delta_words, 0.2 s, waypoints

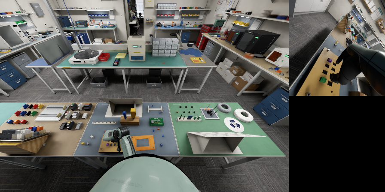R -270 836 306, -3 99 14, -99 -4 12, 27, tips 20 24 148, 20 87 150, 8 52 88, -14 48 79. Base. Head 0 45. Camera 933, 0 71 71, 100 0 0

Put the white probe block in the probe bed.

R left 90 up 10 away 30 tipnear 3 cw 10 close 1t500500500i499501500m500500500r500500500 B499500500 E500500
